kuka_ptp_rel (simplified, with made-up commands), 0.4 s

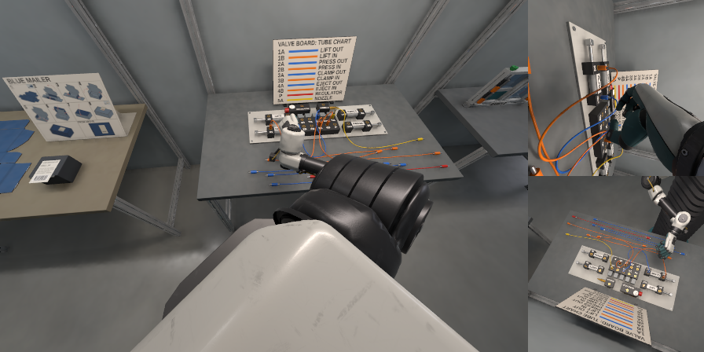R joints -25 46 113 -20 -69 32, 330 -533 127, -9 -71 -70, 97 -21 8, 10, tips 18 30 106, 18 65 108, 6 44 74, -10 40 67, -21 39 59. Torso joints 429. Base. Head -45 60. Camera 38 -52 695, 35 -35 -87, -71 -71 0

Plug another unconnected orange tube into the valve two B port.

PTP_REL {A1 -1.61, A2 0.82, A3 2.57, A4 6.77, A5 2.51, A6 13.18}
GRIP(9.5)
